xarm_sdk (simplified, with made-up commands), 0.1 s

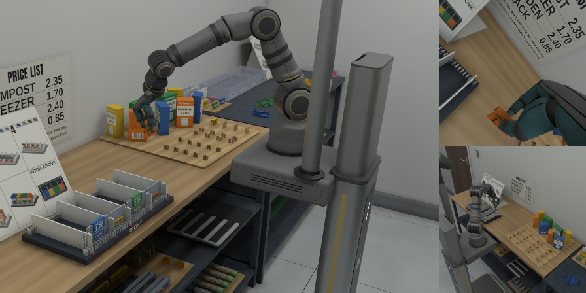R 428 248 203, -26 -12 -96, 96 -12 -24, 0, tips 13 30 104, 13 47 105, 5 38 53. Base. Camera -431 1545 757, 40 -84 -36, -89 -45 6
arm.set_servo_cartesian([427.8, 248.0, 202.7, -165.9, 8.6, 85.2])
arm.set_gripper_position(1)
arm.move_thumb(13.0, 29.8, 104.0)
arm.move_index(13.5, 47.1, 105.1)
arm.move_middle(5.3, 37.9, 53.1)
base.move(0.0, 0.0, 0.0)

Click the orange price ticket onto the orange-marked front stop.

arm.set_servo_cartesian([393.3, 292.5, 182.1, -171.5, 6.5, 85.0])
arm.set_gripper_position(0)
arm.move_thumb(13.9, 37.9, 101.5)
arm.move_index(15.5, 39.0, 102.2)
arm.move_middle(5.2, 37.4, 53.4)
base.move(0.1, -0.1, 0.0)
